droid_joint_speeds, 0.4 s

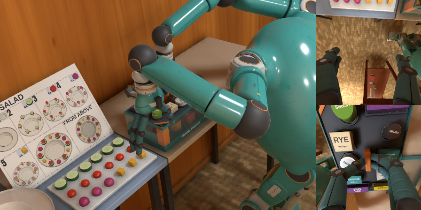R joints 147 -4 -97 59 132 -75 85, 338 266 136, 2 0 -100, 100 -2 2, 8, tips 0 -14 144, 12 11 147, -12 12 146. L joints -66 63 106 111 -69 115 -101, 105 577 254, 0 0 -100, -1 -100 0, 126, tips 0 75 145, 12 -74 147, -12 -74 147. Torso joints 433. Base. Camera -584 1210 960, 60 -58 -55, -74 -66 -12

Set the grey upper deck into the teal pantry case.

[-0.04, -0.02, -0.02, 0.02, -0.03, 0.04, 0.02, 1.00, 0.000, 0.000, 0.000, 0.000, 0.000, 0.000, 0.000, 0.000, 0.000, 0.00, 0.00, 0.00, 0.00, 0.00, 0.00, 0.00, 0.00, 0.000, 0.000, 0.000, 0.000, 0.000, 0.000, 0.000, 0.000, 0.000, 0.000, 0.000, 0.000, 0.000]
